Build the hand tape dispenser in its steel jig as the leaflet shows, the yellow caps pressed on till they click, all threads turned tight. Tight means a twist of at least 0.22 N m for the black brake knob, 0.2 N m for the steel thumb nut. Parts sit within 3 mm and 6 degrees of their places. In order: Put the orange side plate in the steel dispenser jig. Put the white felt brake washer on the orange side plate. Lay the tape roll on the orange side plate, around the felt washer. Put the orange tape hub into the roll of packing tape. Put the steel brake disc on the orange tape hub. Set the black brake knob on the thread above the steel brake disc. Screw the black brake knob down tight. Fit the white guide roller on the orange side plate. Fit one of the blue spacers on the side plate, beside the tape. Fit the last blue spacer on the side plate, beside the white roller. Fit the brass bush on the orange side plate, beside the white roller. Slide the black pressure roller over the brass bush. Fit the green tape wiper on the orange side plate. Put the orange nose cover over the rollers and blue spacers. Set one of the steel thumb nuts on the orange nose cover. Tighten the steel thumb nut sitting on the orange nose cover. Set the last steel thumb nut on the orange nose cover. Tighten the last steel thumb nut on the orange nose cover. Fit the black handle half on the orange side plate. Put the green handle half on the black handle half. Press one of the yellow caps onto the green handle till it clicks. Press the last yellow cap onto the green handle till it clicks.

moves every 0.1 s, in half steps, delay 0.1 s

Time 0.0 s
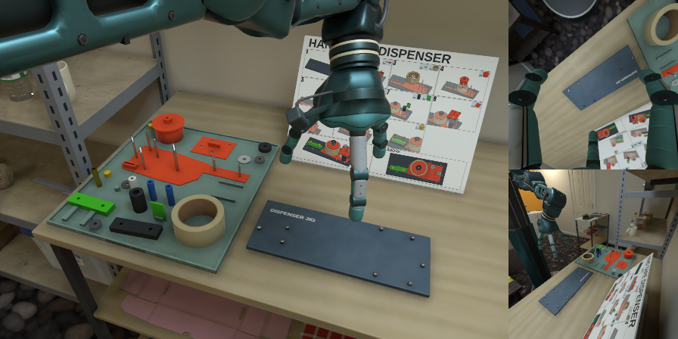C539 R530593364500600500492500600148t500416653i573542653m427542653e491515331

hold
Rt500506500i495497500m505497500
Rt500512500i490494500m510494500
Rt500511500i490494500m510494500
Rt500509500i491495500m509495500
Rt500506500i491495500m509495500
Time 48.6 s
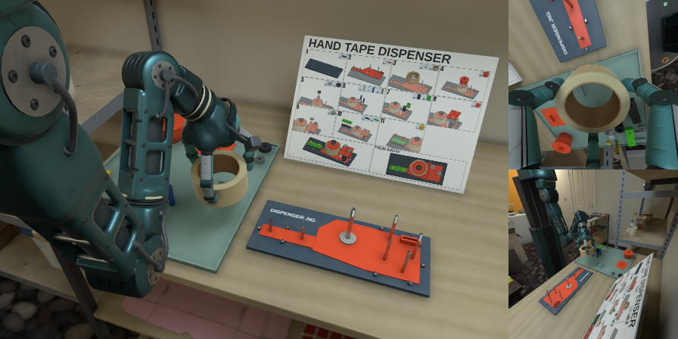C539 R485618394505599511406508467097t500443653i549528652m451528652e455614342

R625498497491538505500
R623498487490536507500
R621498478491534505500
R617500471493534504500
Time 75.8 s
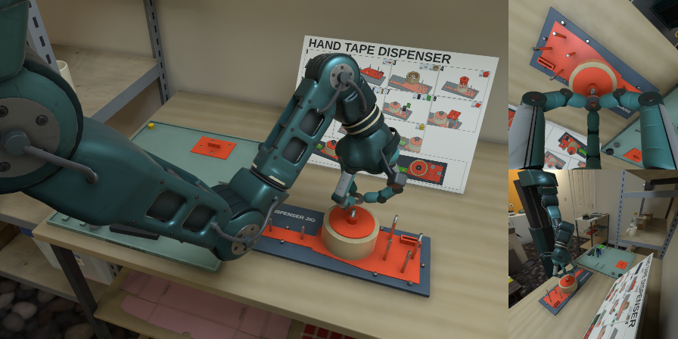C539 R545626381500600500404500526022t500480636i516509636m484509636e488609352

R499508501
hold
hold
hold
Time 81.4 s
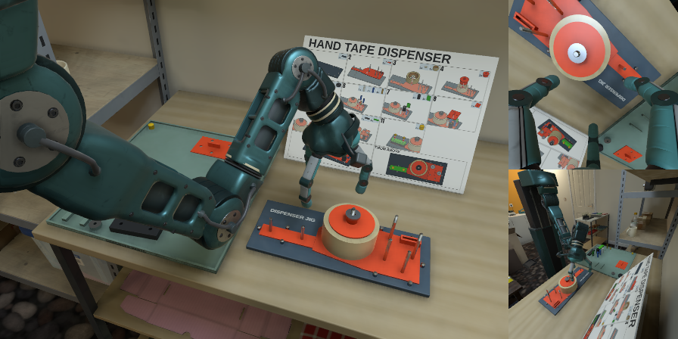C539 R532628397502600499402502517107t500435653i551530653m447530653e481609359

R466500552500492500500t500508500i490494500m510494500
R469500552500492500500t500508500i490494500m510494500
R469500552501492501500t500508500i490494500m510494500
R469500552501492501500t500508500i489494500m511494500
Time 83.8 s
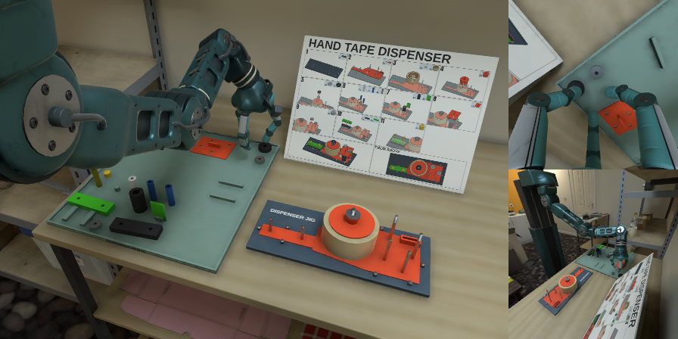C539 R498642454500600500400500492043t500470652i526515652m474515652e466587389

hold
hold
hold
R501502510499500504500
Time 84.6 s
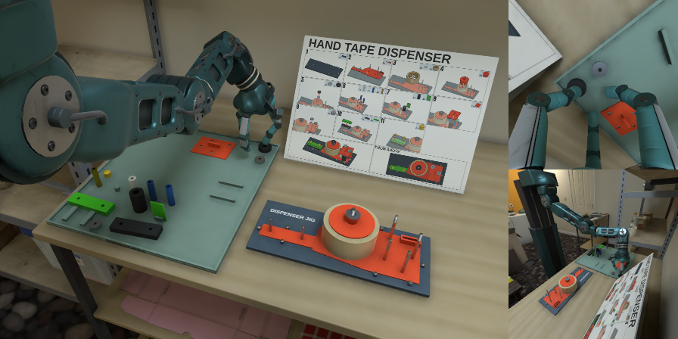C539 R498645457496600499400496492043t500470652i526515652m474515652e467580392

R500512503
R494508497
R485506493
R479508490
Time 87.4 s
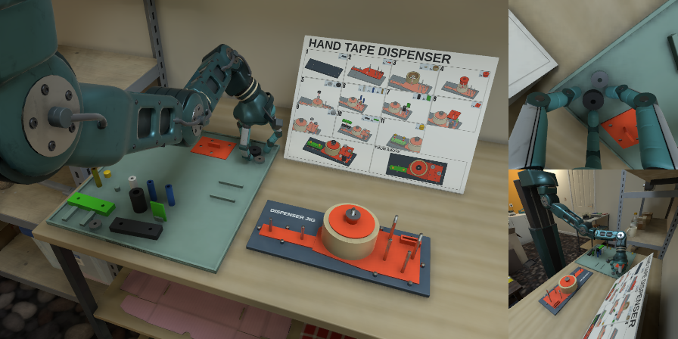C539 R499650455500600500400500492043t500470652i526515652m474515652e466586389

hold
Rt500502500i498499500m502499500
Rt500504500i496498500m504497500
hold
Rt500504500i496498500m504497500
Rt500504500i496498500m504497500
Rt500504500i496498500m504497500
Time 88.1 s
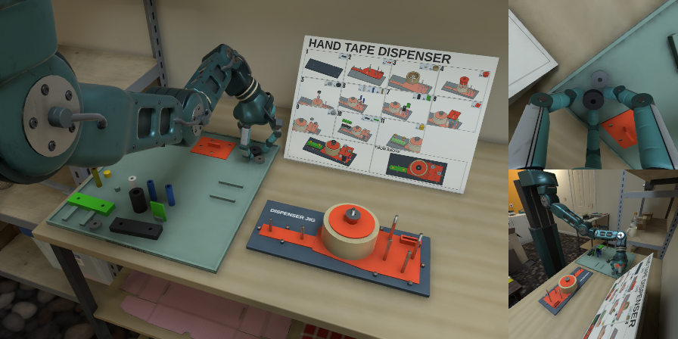C539 R499650455500600500400500492035t500474652i522513652m478513653e466586389

Rt500504500i496498500m505497500
Rt500501500i499499499m502499499
Rt500505498i493496496m508496496
Rt500510496i487492493m513492493
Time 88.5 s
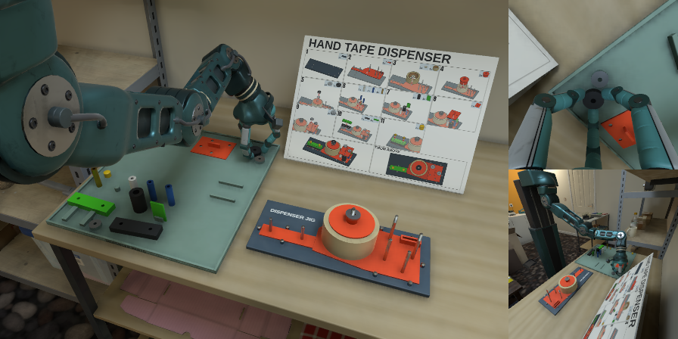C539 R499649455500600500400500492030t500477653i520512653m480511653e466586389

Rt500513494i483490491m517490491
Rm516491492
Ri484491493
Rt500511495
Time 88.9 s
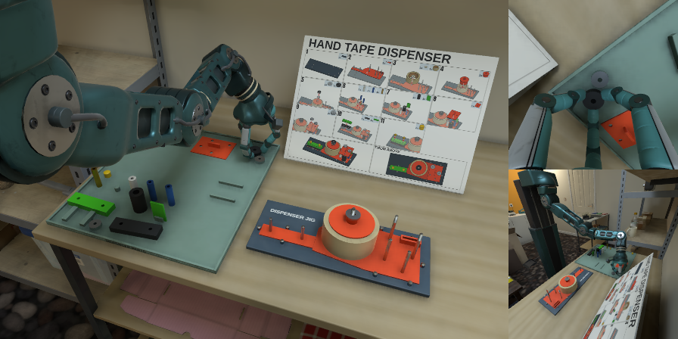C539 R499650455500600500400500492027t500478652i519511652m482511652e466586389

hold
Ri484491492
R500494500
R500484500e499486499
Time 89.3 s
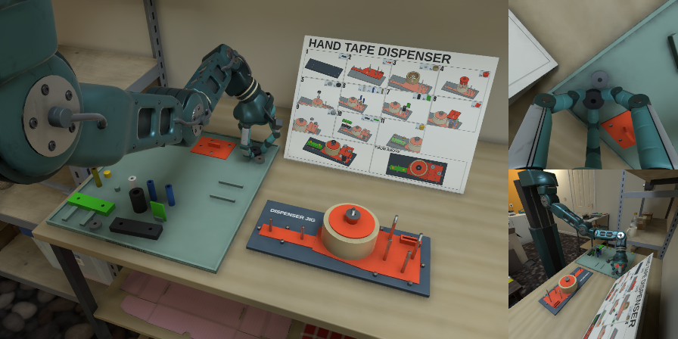C539 R499649455500600500400500492027t500478652i519511652m482511652e466586389

R500474500e500472500
R500464500e500464500
R500456500e499464499
R500452500e499464499
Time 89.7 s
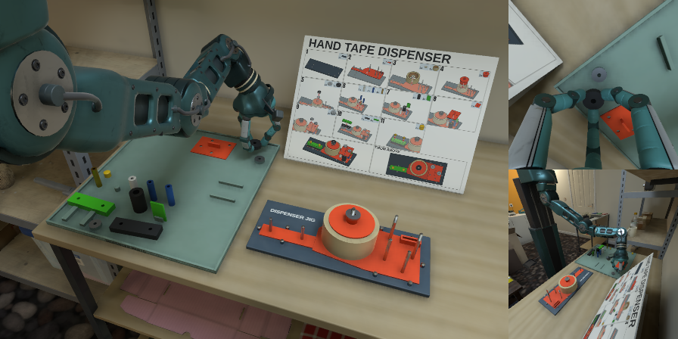C539 R499642455500600500400500492027t500478652i519511652m482511652e466579389

R500456500e499464499
R500464500e499464499
R500466500e499464499
R500466500e499464499
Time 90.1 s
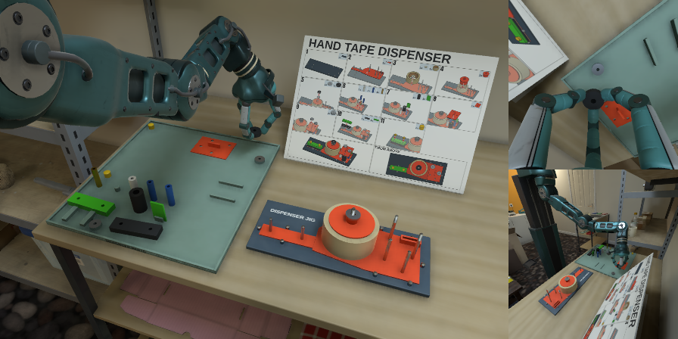C539 R499634455500600500400500492027t500478652i519511652m482511652e466573389

R500464500e499464499
R500464500e499464499
R500462500e499464499
R500462500e499464499
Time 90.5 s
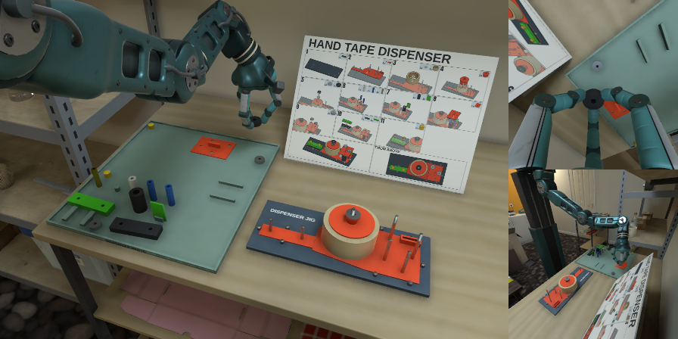C539 R499626455500600500400500492027t500478652i519511652m482511652e466566389

R500466500e499464499
R500468500e499464499
R500464500e499464499
R500462500e499464499
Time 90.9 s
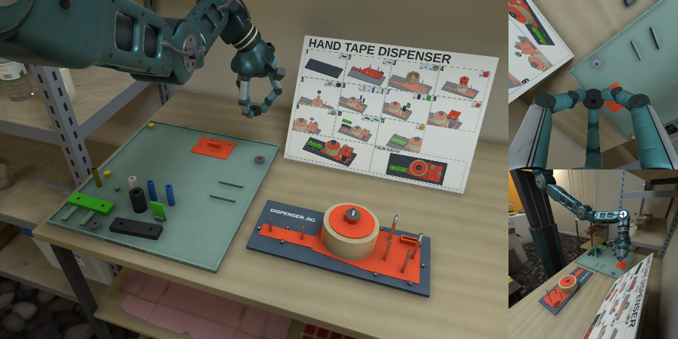C539 R499619455500600500400500492027t500478652i519511652m482511652e466558389

R500464500e499464499
R500466500e499464499
R500466500e499464499
R500466500e499464499
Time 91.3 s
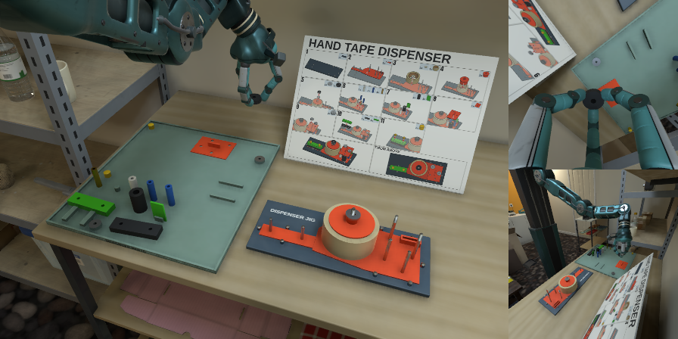C539 R499610455500600500400500492027t500478652i519511652m482511652e466548389

R500466500e499464499
R500464500e499464499
R500462500e499464499
R500462500e499464499
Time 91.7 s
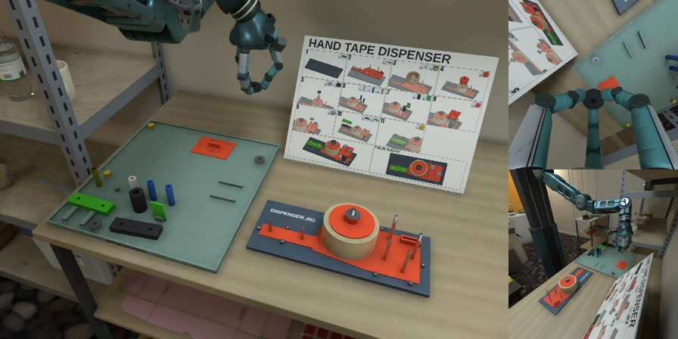C539 R499604455500600500400500492027t500478652i519511652m482511652e466543389

R500466500e499464499
R500474500e500462500
R500486500e500472500
Re499486499
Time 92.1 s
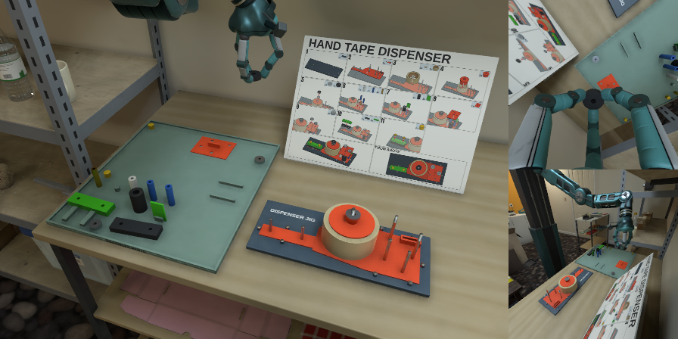C539 R499597455500600500400500492027t500478652i519511652m482511652e466535389

hold
hold
R503512494
R507528487500502500500
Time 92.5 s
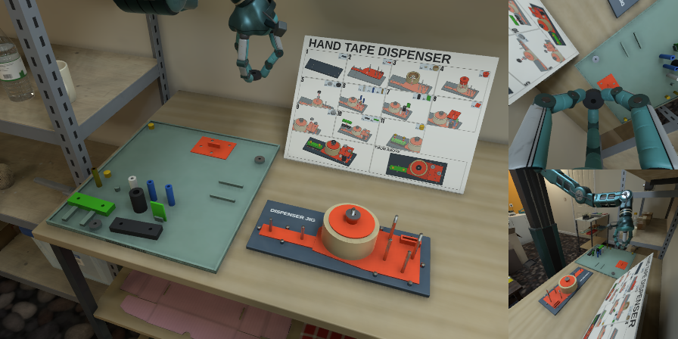C539 R499597455500600500400500492027t500478652i519511652m482511652e466533389

R519538468500506500500
R532536450501510499500
R545524423501514499500
R557508404500518500500
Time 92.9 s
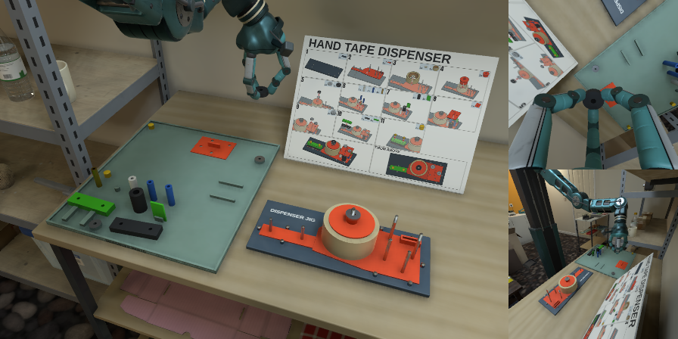C539 R504605447500600500400500497027t500478652i519511652m482511652e467540384

R563502392500520500500
R563500390500524500500
R562500388499526501500
R562500388499526501500
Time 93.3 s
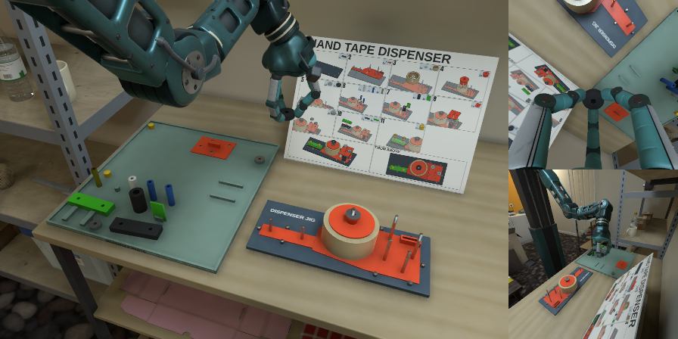C539 R517605424500600501401500514027t500478652i519511652m482511652e471554368

R563500390499526499500
R566500390499528499500i485490492m515492493
R570500391499530501500i485490492
R570504397499530501500i485490492
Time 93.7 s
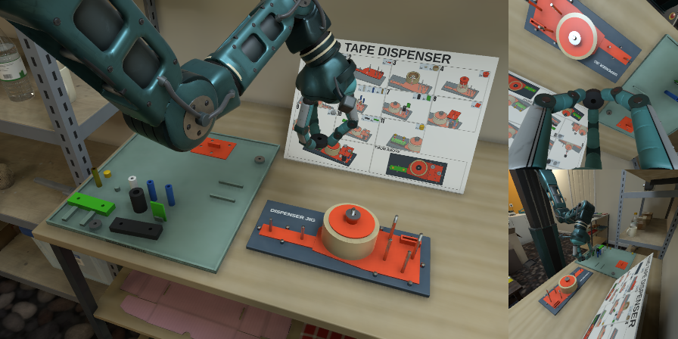C539 R531605400500600501406500533027t500478652i519511652m482511652e475561355

R561526414499526499500i485490492
R548552434499520499500i485490492
R532566461499512499500i485490492
R517564483499506499500i485490492
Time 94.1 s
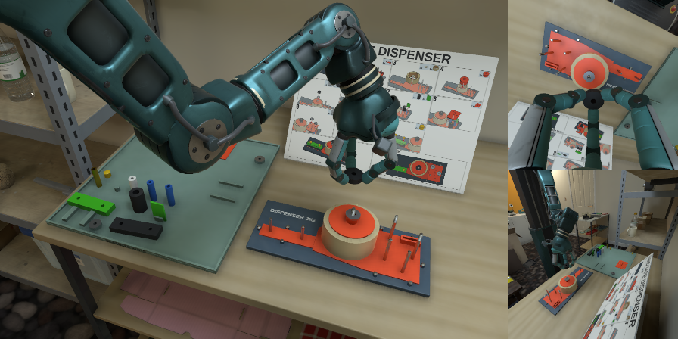C539 R544615382500600501413499550027t500478652i519511652m482511652e480563347

R506552494i485489492m515492493
R501536499i485489492m515492493
R500522500i485489492m515492493
R500510500i485489492m515492493
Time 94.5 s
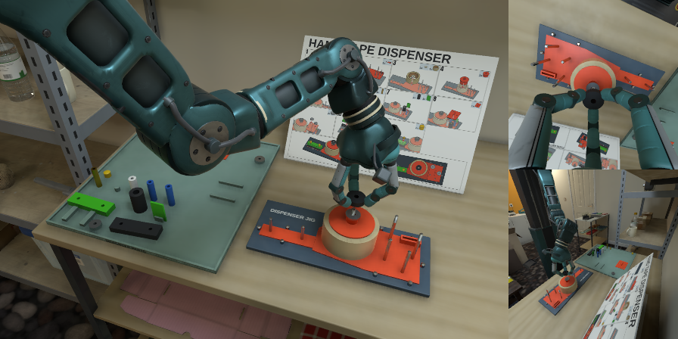C539 R545623382500600500414500551027t500478652i519511652m482511652e480563346

Ri485489492m515492493
R500502500i485489492m515492493
Ri485489492m515492493
Ri485489492m515492493
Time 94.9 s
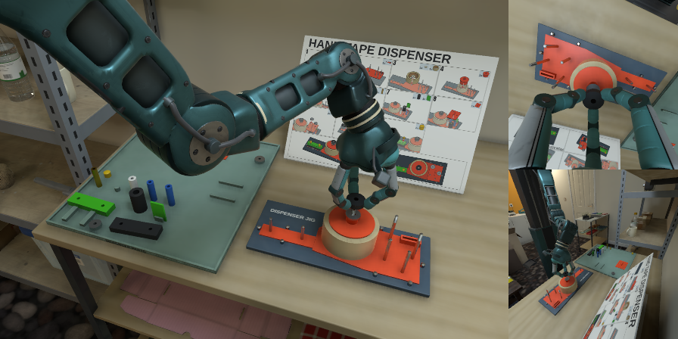C539 R545624382500600500414500550027t500478652i519511652m482511652e480563346

Ri485489492m515492493
Ri485489492m515492493
Ri485489492m515492493
R500504500i485489492m515492493
R499508501i485489492m515492493
R500512503497500500500i485489492m515492493
R501512501i485489492m515492493
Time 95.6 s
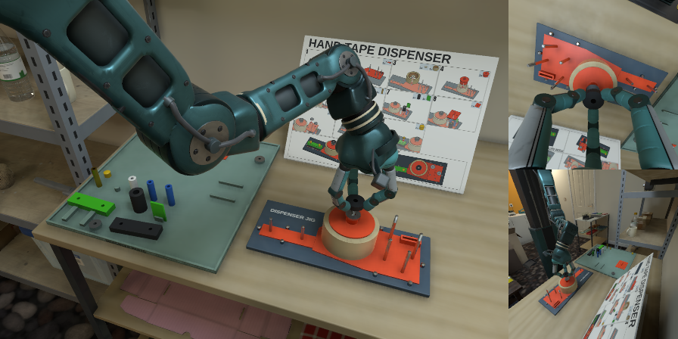C539 R545625382500600500414500550027t500478652i519511652m482511652e480563347

R501510501i485489492m515492493
R500510500i485489492m515492493
R500512500i485489492m515492493
R500512500i485489492m515492493
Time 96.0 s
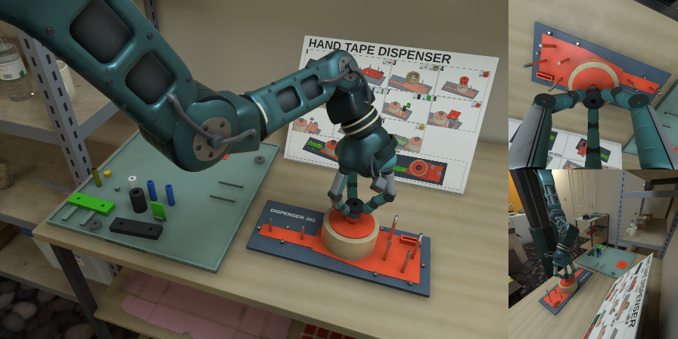C539 R545628382500600499414501550027t500478652i519511652m482511652e481562347

R500508500i485489492m515492493
Ri485489492m515492493
Ri485489492m515492493
Ri485489492m515492493
Rt500512495i485489492m515492493
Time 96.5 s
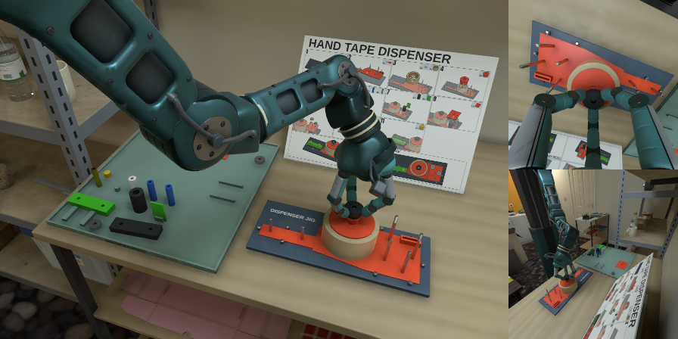C539 R545629382500600499414501550027t500478652i519511652m481511652e481562347

Rt500506498i492494497m508496497
Rt500499500i499500500m501500500
Ri501500500m499500500
Rt500498500i501501500m499501500
Ri502501499m498501499
Rt500498500i502501500m498501500
Rt500495500i505503500m495503500
hold
Ri503502500
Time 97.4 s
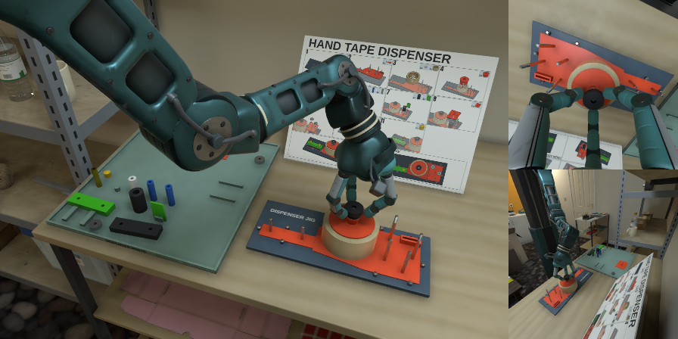C539 R545629382500600499414501550037t500473652i524514653m477513653e481562347

hold
R500496500
R500486500
R500482500
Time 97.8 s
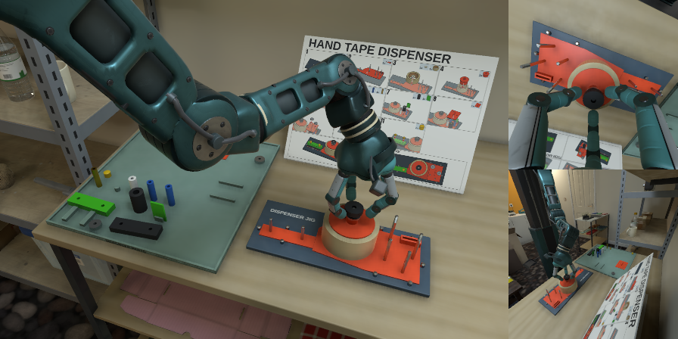C539 R545628382500600499414501550042t500471652i526515652m475515653e481562347

R500482500
R500488500
R500494500
hold
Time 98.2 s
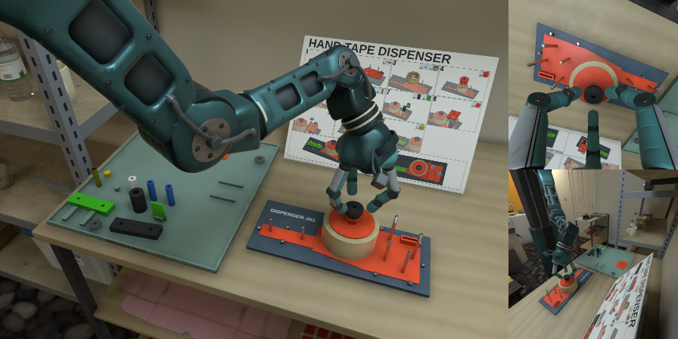C539 R545625382500600499414501550042t500471652i526515652m475515653e481562347

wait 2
Rt500505500i495497500m505497500
Rt500510500i491495500m509495500
Rt500507498i491495497m509495497
Rt500501500i499499500m501499500
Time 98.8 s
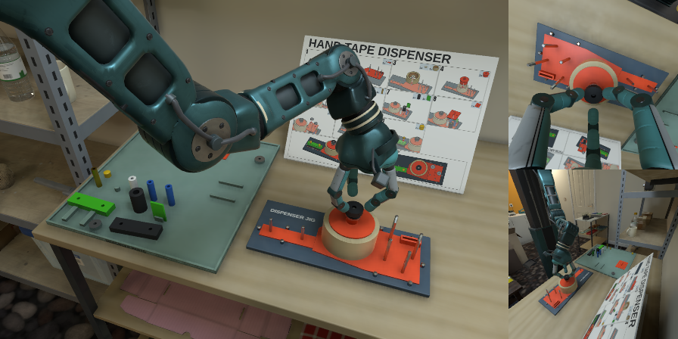C539 R545625382500600499414501550030t500477652i520512653m480512653e481562347

Rt500503500i497498500m502499500
Rt500509497i489494495m511494495
Rt500500501i500500501m501500501
Rt500501500i498499499m503498499
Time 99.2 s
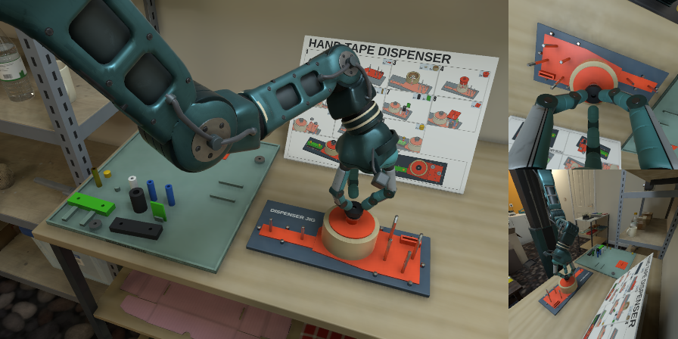C539 R545625382500600499414501550013t500484650i512507649m488507650e481562347

Rt500509496i488493494m512493494
Rt500500501i501501501m498501501
Rt500504499i495497498m505497498
Rt500494504i508505505m491505505
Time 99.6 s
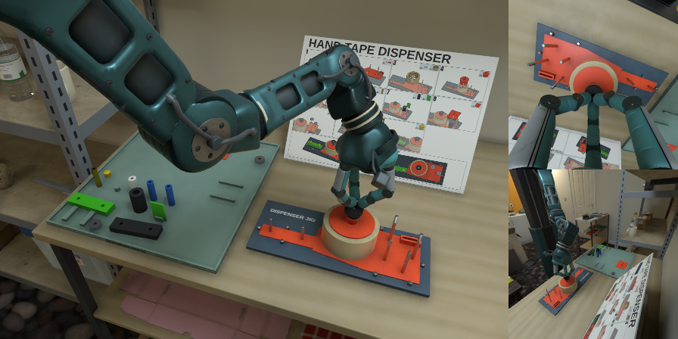C539 R545625382500600499414501550007t500486650i509505649m491505649e481562347

Rm494503503
Rt500496502
R500500500500476500500
R499500499501432501500
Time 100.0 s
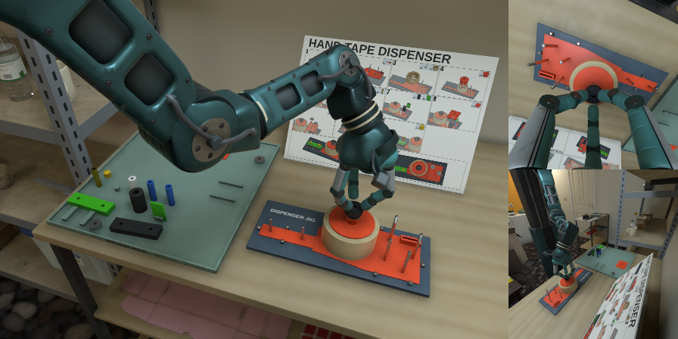C539 R545625382500600499411501545020t500481653i515509653m484509653e480563346

R497500497503400503500
R499500499503392500500
R501504499501412499500
R501514499501454499500
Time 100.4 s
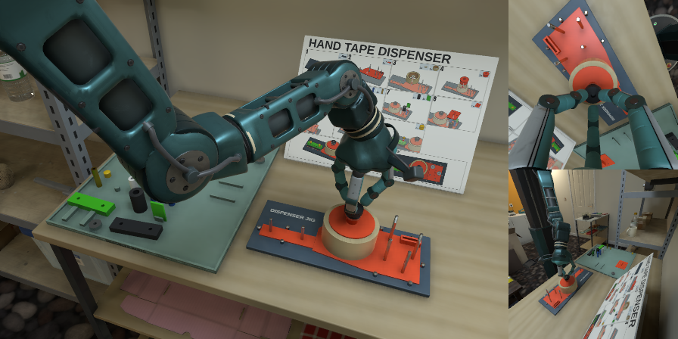C539 R545625382500600500403500476020t500481653i516509653m484509653e475567338

R500516500501506499500
R499512501500558500500
R496512501500594503500i502501501
R497512503501612501500
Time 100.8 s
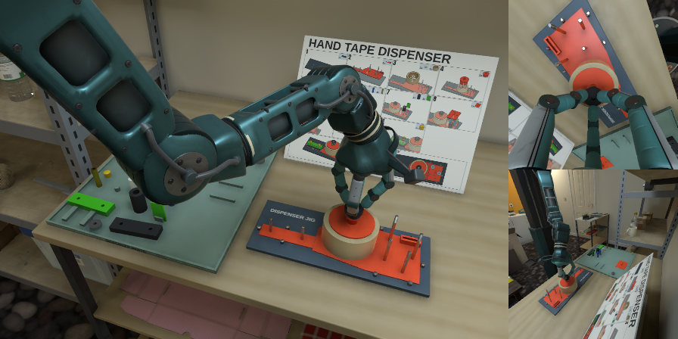C539 R545626381500600500400500497019t500481653i514508651m483510653e475567339

R499510501500622500500i504502502
R499510501499624501500i505503503
R500510503497624500500t500500499
R500510503497624500500i506503504
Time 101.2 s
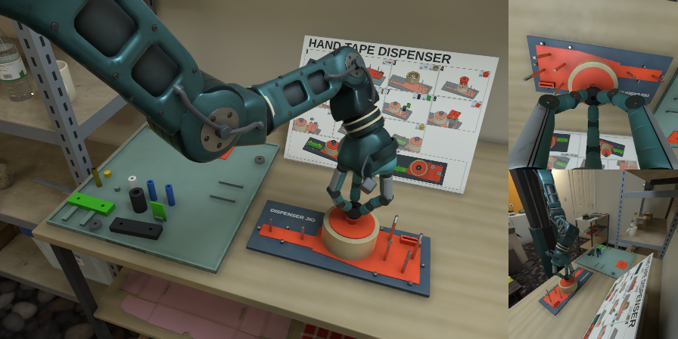C539 R545627382500600501433499574019t500481653i514508651m484509652e483560349

R499506501497612500500
R500498500499568501500i507504504
R500490500499516501500
R499492501500452500500i507504504
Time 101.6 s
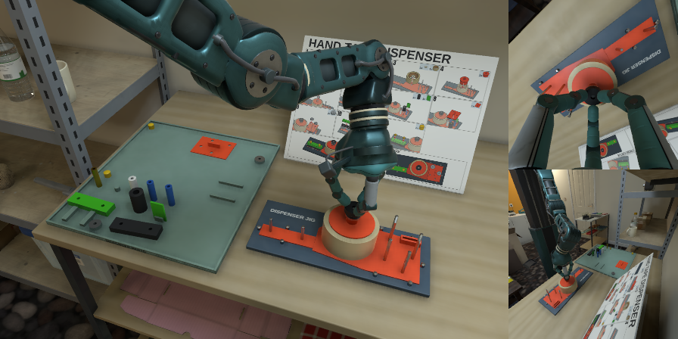C539 R545626382500600501488499599022t500481652i518510653m484509653e495549358

R497494500499404499500i501501501
R496498496499384499500i497498499
R497498497500380500500i496498498
R499500499500380500500t500500501i497498498
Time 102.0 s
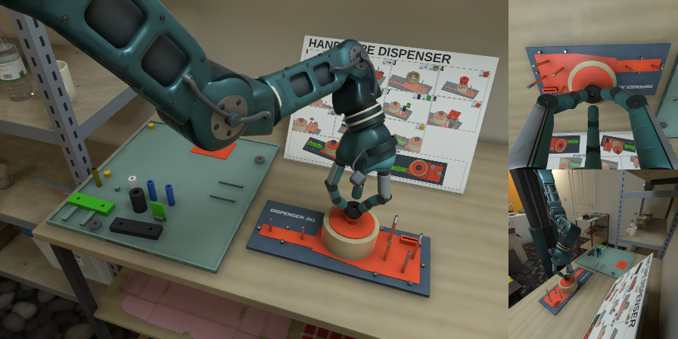C539 R544625382499600500429499570023t500481652i519511654m484509653e485558352

R501500499501380499500
R501502499501384499500
R501502499501392499500
R500508500501430499500
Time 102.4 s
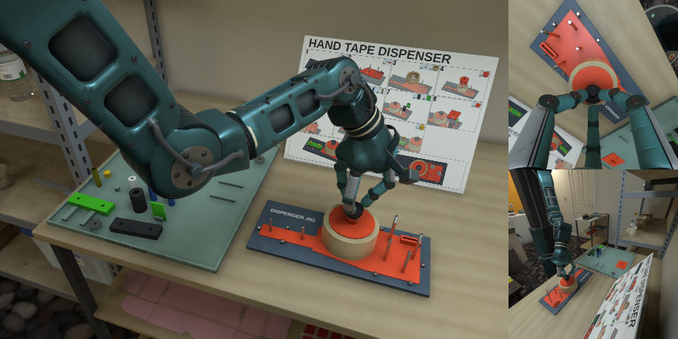C539 R544625382499600499402499482021t500481653i516509653m484509653e475567339

R500516500501478499500
R499516499500534500500
R500510500500578500500
R500510500500606500500
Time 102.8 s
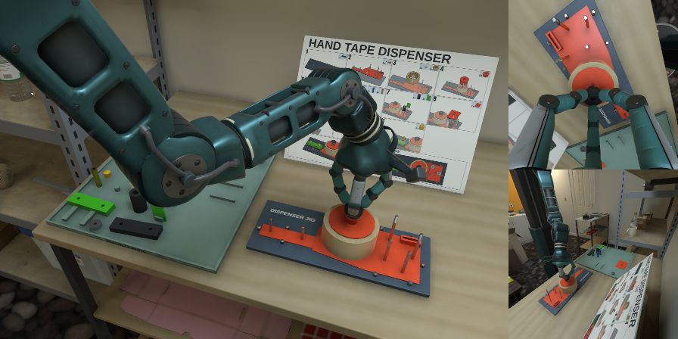C539 R545627382500600500401500488021t500481653i516509652m484509652e475567339

R500508500500618500500
R499508501499622501500t500500499
R499508501499624501500
R500508500499624501500
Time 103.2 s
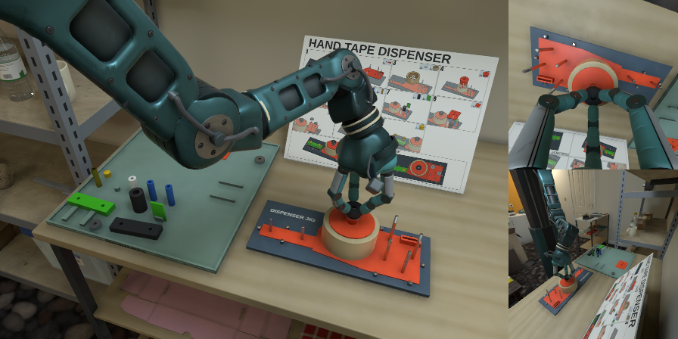C539 R545627382500600501425499566021t500481652i516510652m484509652e482561348

R500508500499624501500
R500502500497594500500
R499492499496544501500t500502499i497498499m504498498
R500488500499482501500t500506498i492496497m508495496
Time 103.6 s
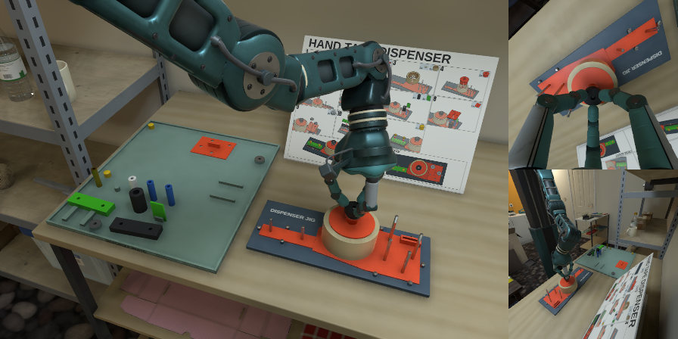C539 R545627382501600501489499599021t500481652i516509652m484509652e495549358

R499492501500424500500t500508497i489494494m512493494
R496496499500390500500t500498501i502501501m497502501
R496496496499388499500m493504503
R499498496499430499500
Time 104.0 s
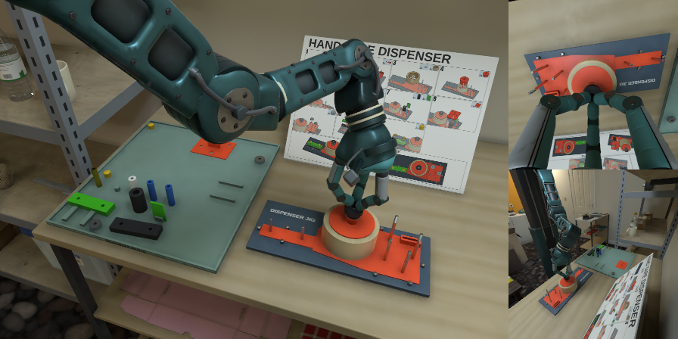C539 R545625382499600500437499578009t500485651i511506650m490506649e487557353

Rt500498501
R503502503
hold
hold
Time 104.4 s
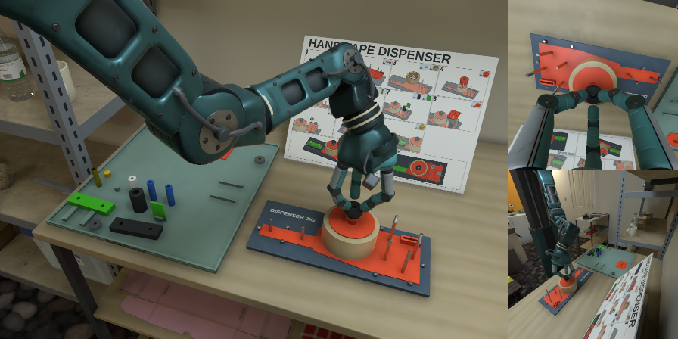C539 R545626382500600500423500564020t500481652i515509652m484509652e482561349

hold
R499498499500464500500
R499500499500426500500
R499500496500412500500
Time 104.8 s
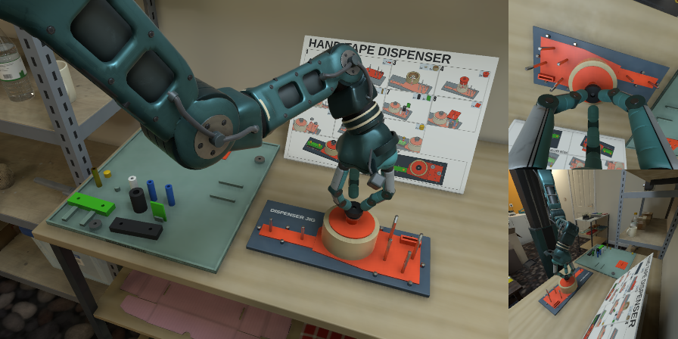C539 R544625382500600500413500549020t500481652i516509652m484509652e481562348

R499500499500412500500
R500500500501410499500
R500502500501416499500
R501510499501448499500
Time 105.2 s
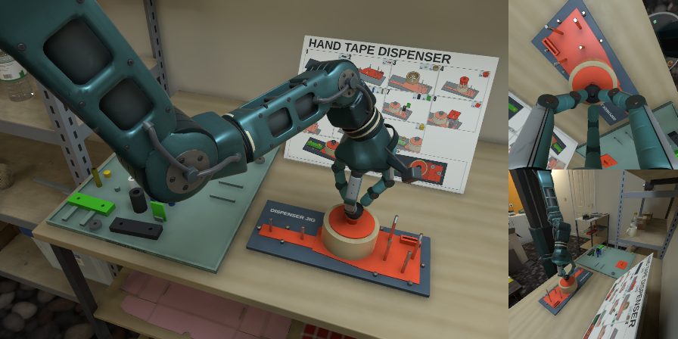C539 R544625382500600500401500486020t500481652i516509652m484509652e475567340

R501518499500488500500
R499514499500540500500
R497510500500582500500i501501501
R499510501500608500500
